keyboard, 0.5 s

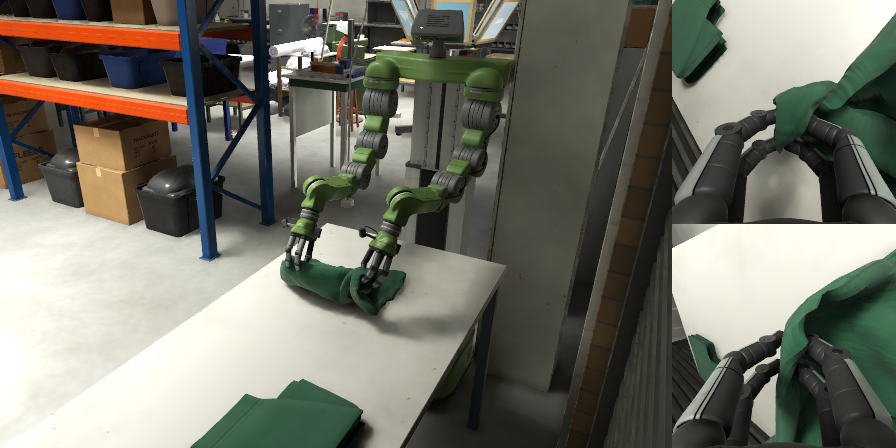R -123 819 1517, -27 83 -49, 36 56 75, 0, tips 19 -4 148, 18 11 148, -18 8 148, -18 -8 148. L 102 799 1390, -39 83 -40, -27 31 91, 1, tips 18 10 144, 18 -7 144, -18 -9 144, -18 6 142. Base. Camera 1702, 0 41 91, 100 -1 0

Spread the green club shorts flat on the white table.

R> a2 f3 s3 L> a2 f3 s3 x1 B 77 0 0.1
